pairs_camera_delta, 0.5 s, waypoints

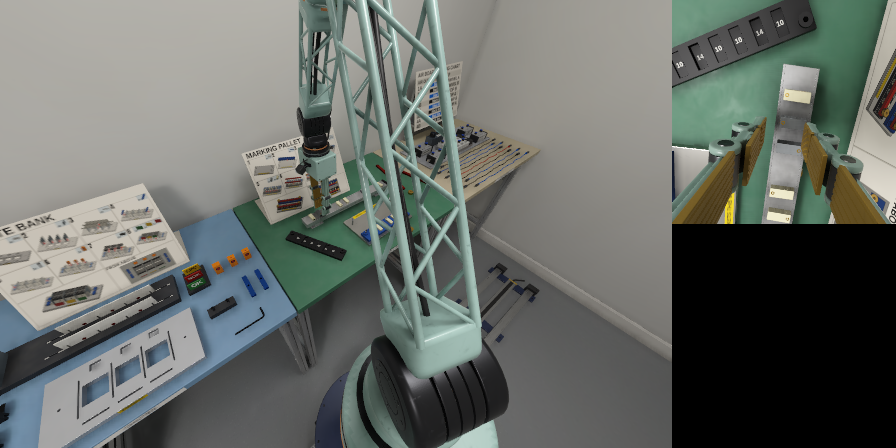R -59 -74 945, 3 70 71, -60 -56 58, 45. Camera 717, 0 -70 -72

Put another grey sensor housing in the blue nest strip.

position x=-12 y=+11 z=+15 rotation rx=+0.5 ry=-1.1 rz=+1.0
